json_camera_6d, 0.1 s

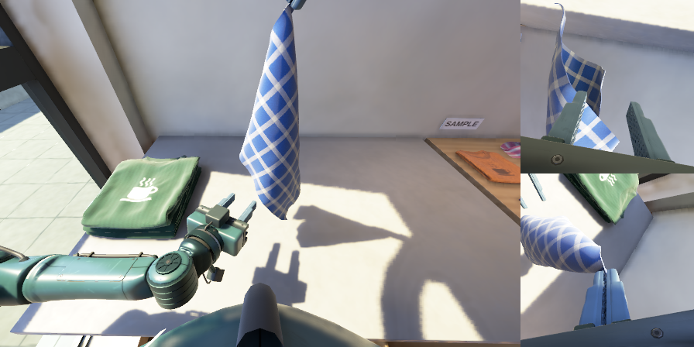R 55 -265 297, -47 39 79, -66 -75 -3, 2. L -44 68 466, 41 -43 81, -91 -28 31, 47. Base. Head 0 41. Camera 1340, 0 -75 -66
{"right": {"position": [0.055, -0.265, 0.297], "rotation": [-0.582, 0.537, -0.611, -0.662, -0.749, -0.028], "gripper": 0.002}, "left": {"position": [-0.044, 0.068, 0.466], "rotation": [-0.100, 0.859, 0.502, -0.908, -0.284, 0.307], "gripper": 0.047}, "base": [0.000, 0.000, 0.000], "head": [-0.001, 0.722]}

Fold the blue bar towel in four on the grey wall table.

{"right": {"position": [0.055, -0.265, 0.297], "rotation": [-0.582, 0.536, -0.611, -0.661, -0.750, -0.027], "gripper": 0.000}, "left": {"position": [-0.044, 0.068, 0.466], "rotation": [-0.100, 0.859, 0.502, -0.908, -0.284, 0.307], "gripper": 0.047}, "base": [0.000, 0.000, 0.000], "head": [-0.001, 0.723]}
